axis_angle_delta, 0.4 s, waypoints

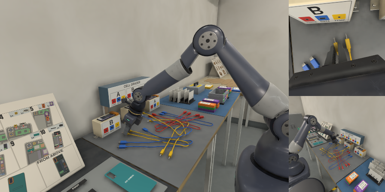R 659 141 16, 41 11 -91, 25 -97 0, 10. Base. Camera 141 654 410, 59 -76 -28, -80 -60 -4

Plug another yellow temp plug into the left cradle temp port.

position: 0.4 -0.2 2.7; rotation: -0.01 -0.06 -1.00 5.9; gripper: 0.0
base: 0.0 0.0 0.0
